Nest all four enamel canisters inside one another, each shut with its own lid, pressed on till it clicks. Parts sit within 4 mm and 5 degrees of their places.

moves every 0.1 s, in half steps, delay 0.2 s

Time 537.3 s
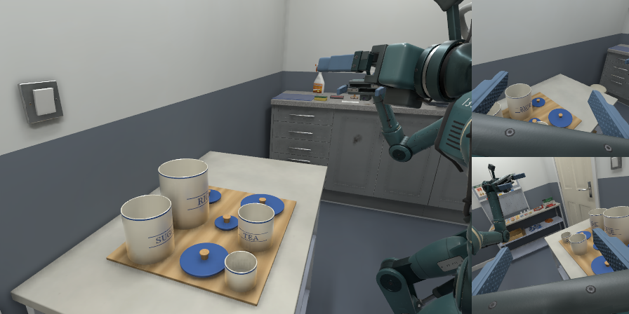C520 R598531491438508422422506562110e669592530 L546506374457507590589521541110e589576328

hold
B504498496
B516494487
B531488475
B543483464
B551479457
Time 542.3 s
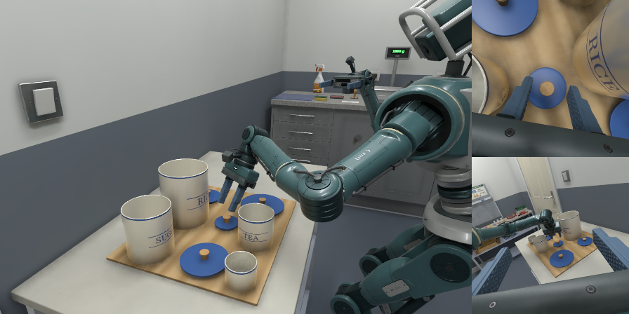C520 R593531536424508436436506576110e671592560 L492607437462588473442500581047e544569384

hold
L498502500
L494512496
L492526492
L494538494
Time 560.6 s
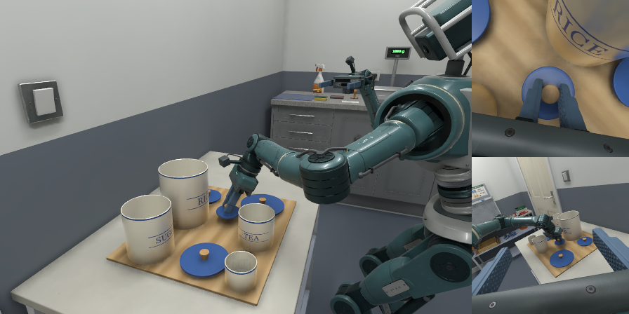C520 R593531536424508436436506576110e671592560 L492609442454588490479500598022e543555378

L508426440
L510440422
L510464408
L512484404e572416440
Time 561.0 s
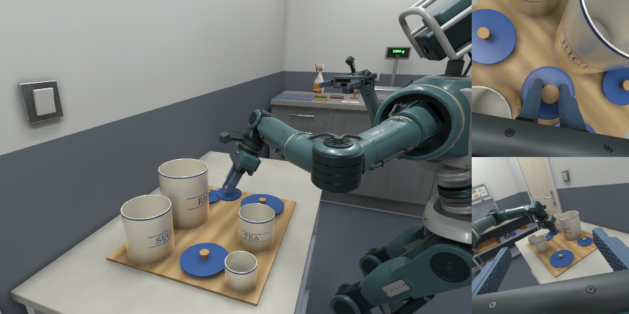C520 R593531536424508435436506576110e671592560 L493591434454588490479500598022e547545371

L512502402e578426446
L512510400
L512518400
L512524404
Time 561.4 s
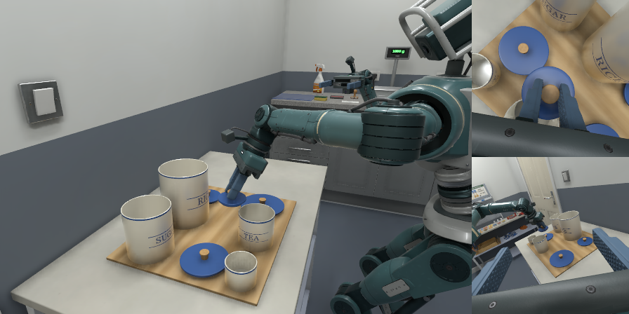C520 R593531536424508435436506576110e671592560 L496586414454588490479500598022e562527358

L512536410
L510542424
L506544448
L502540472
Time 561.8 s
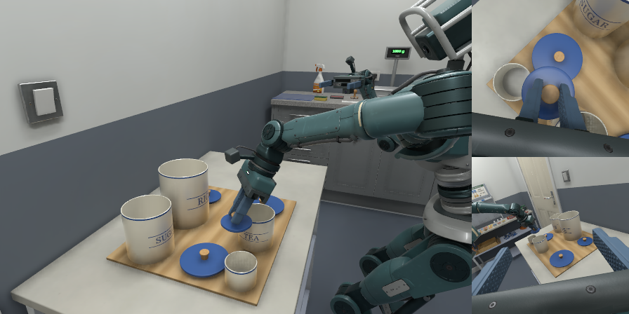C520 R593531536424508435436506576110e671592560 L499592394454588490479500598022e576516353

L502526490
hold
hold
hold
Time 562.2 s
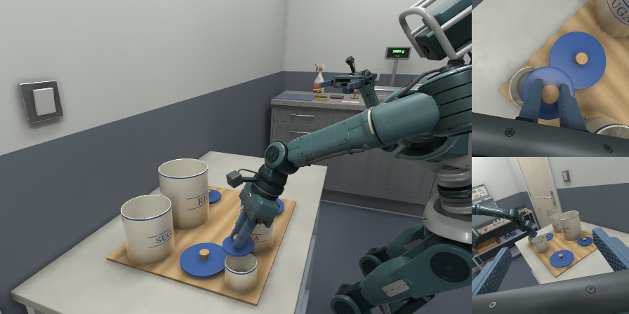C520 R593531536424508436436506576110e671592560 L500600386454588490479501598022e577515353

L502502488502500500500
L504506474
L504510470502500500500
L504514476
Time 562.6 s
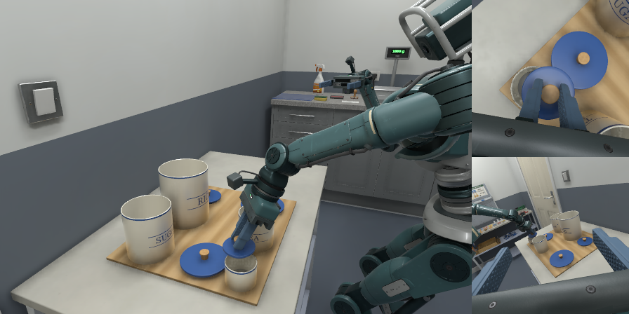C520 R593531536424508436436506576110e671592560 L500600384454588490479500598022e578515352

L502518486
L502518496
L502516500
L500512500
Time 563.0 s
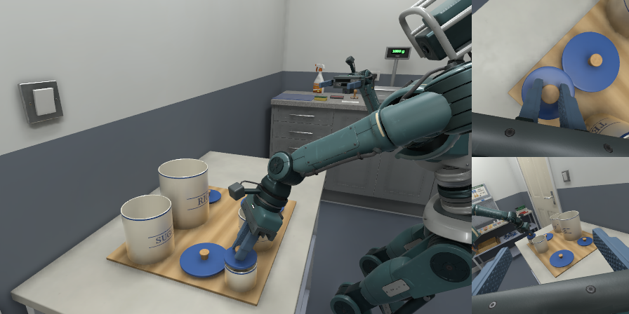C520 R593531536424508436436506576110e671592560 L501603380454588491480499598022e580514352

L500508500
hold
hold
L500514500
